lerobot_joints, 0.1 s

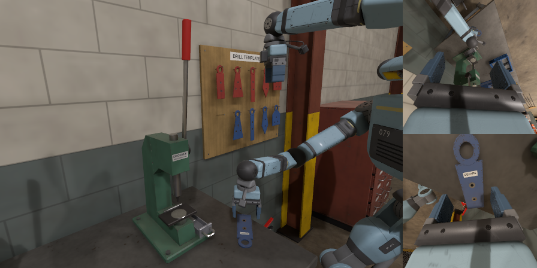R joints 59 -5 -56 58 -135 98 -37, 684 66 79, 2 3 -100, 100 -5 1, 78. L joints 134 11 -109 71 -47 97 -124, 587 28 580, 0 0 -100, 0 100 0, 94. Torso joints 369. Camera 764 792 554, 11 -97 -21, -99 -10 -4
{"right_j1.pos": 58.9, "right_j2.pos": -4.9, "right_j3.pos": -56.2, "right_j4.pos": 58.4, "right_j5.pos": -135.4, "right_j6.pos": 97.8, "right_j7.pos": -37.3, "right_grip.pos": 83, "left_j1.pos": 134.2, "left_j2.pos": 11.0, "left_j3.pos": -108.5, "left_j4.pos": 71.4, "left_j5.pos": -46.6, "left_j6.pos": 97.0, "left_j7.pos": -124.1, "left_grip.pos": 100, "t1.pos": 369.2}

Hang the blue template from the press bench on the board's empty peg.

{"right_j1.pos": 59.7, "right_j2.pos": -7.7, "right_j3.pos": -57.5, "right_j4.pos": 52.3, "right_j5.pos": -135.9, "right_j6.pos": 96.2, "right_j7.pos": -37.5, "right_grip.pos": 83, "left_j1.pos": 134.2, "left_j2.pos": 10.8, "left_j3.pos": -108.5, "left_j4.pos": 71.2, "left_j5.pos": -46.6, "left_j6.pos": 97.1, "left_j7.pos": -124.1, "left_grip.pos": 100, "t1.pos": 369.2}
